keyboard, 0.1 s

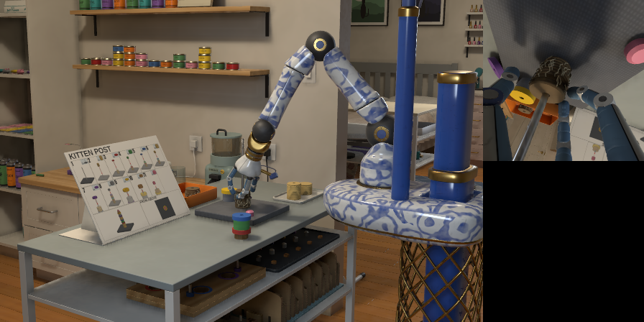R -11 539 2240, -33 90 29, -66 0 -75, 57, tips 0 -79 146, 13 8 146, -13 8 146. Base. Camera 620, 0 19 98, 100 0 0

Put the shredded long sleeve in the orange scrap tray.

> x1
